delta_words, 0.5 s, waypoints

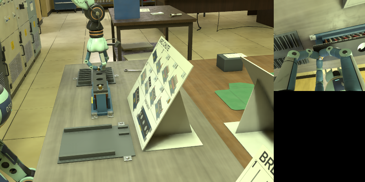R -179 426 1330, 1 100 0, -57 1 -82, 8, tips 0 -9 131, 13 0 132, -12 7 132. Base. Camera 530, -1 37 93, 100 3 0

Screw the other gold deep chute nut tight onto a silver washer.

R left 3 near 1 cw 7 close 8t501511491i473505482m516481481 B500500500
